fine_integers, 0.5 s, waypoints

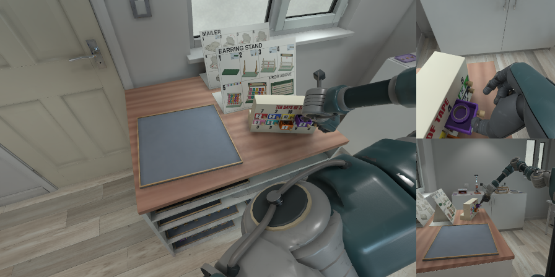R 127 -721 948, 37 -41 -83, -82 -57 -8, 26, tips 15 19 124, 15 76 125, 6 44 74, -10 40 66, -22 39 60. Base. Head -50 48. Camera 100 -67 1421, 43 -51 -74, -77 -64 0
12685,-72068,94825,24933,-13397,8027,2604,1512,1862,12414,1546,7577,12546,585,4356,7410,-977,4038,6620,-2151,3929,5957,0,0,0,-8720,8330

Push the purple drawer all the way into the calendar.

12889,-74012,95049,25976,-15482,6819,3599,1517,1224,12405,1539,8168,12533,576,4357,7422,-979,4046,6616,-2132,3941,5960,7,-8,1,-8715,8331
